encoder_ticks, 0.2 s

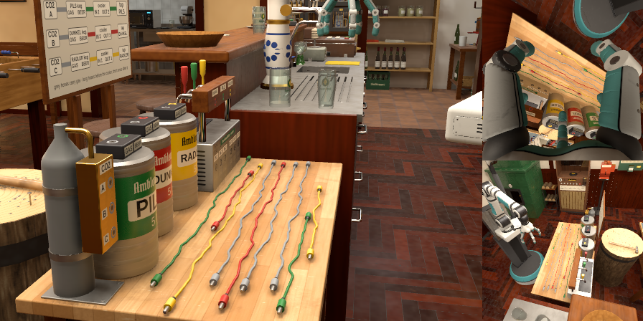R joints 2 3 101 0 76 -92, 519 -12 474, 0 0 -100, 0 100 0, 139, tips 0 -77 147, 74 -24 147, 46 63 147, -46 63 147, -74 -24 147. Torso joints 709. Base. Camera -171 1468 547, 56 -79 -27, -82 -58 0
2066,2080,3200,2047,2912,1006,139,0,-77,147,74,-24,147,46,63,147,-46,63,147,-74,-24,147,709,0,0,2048

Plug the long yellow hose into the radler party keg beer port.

2066,2080,3200,2047,2912,1006,123,0,-72,147,64,-20,147,40,54,147,-40,54,147,-64,-20,147,709,0,0,2048
